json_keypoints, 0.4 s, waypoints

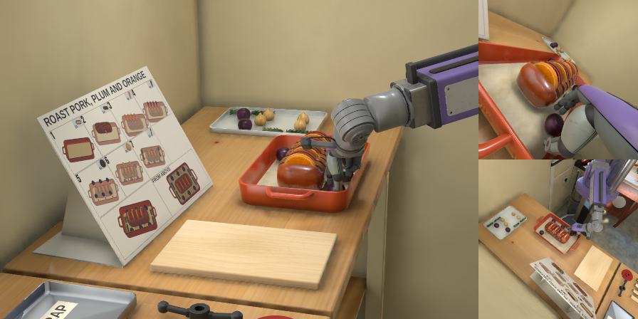R 458 263 32, 6 -10 -99, 52 -84 12, 49, tips 15 15 122, 24 79 123, 6 79 123, -8 31 77, -18 33 68. Base. Camera -222 1684 648, 51 -79 -33, -84 -54 -2
{"arm": {"points": [449.9, 275.0, 150.8, 439.4, 291.9, 27.4, 475.6, 233.4, 35.8], "thumb": [14.9, 15.2, 122.5], "index": [23.6, 79.5, 123.0], "middle": [6.4, 79.5, 123.0], "ring": [-8.5, 31.5, 76.9], "little": [-18.0, 32.6, 67.6]}, "base": [0.0, 0.0, 0.000]}

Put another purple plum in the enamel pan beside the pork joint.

{"arm": {"points": [456.8, 270.4, 204.0, 446.2, 287.3, 80.7, 482.7, 228.9, 89.1], "thumb": [15.0, 14.5, 122.5], "index": [23.6, 79.2, 123.0], "middle": [6.3, 79.7, 123.1], "ring": [-8.5, 31.7, 77.5], "little": [-18.0, 32.9, 70.5]}, "base": [-0.2, 0.0, 0.000]}
